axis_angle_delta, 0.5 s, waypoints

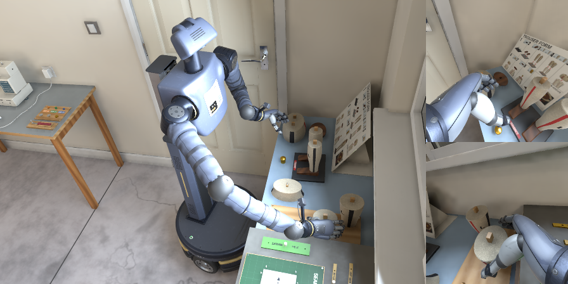R 659 -187 148, -12 70 -71, 98 17 0, 96, tips 15 -17 121, 21 111 122, 4 111 123, -13 112 119, -28 109 99. L 339 240 215, 64 0 -77, 0 -100 0, 77, tips 15 -1 125, 21 -92 126, 4 -93 126, -13 -93 122, -28 -94 108. Base. Camera 831 -1106 1477, -42 61 -68, 88 44 -15

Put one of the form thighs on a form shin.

right position: -0.2 1.4 -1.4; thumb: 0.1 0.3 0.1; index: 0.0 -0.3 0.1; middle: 0.0 -1.4 0.3; ring: 0.0 -1.6 0.3; little: 0.0 -1.2 0.7
left position: 0.0 0.0 0.0; rotation: 0.08 0.45 -0.89 0.1; gripper: 7.7; thumb: 0.0 0.0 0.0; index: 0.0 -0.1 0.0; middle: 0.0 0.0 0.0; ring: 0.0 0.0 0.0; little: 0.0 0.0 0.0
base: 0.0 0.0 0.0
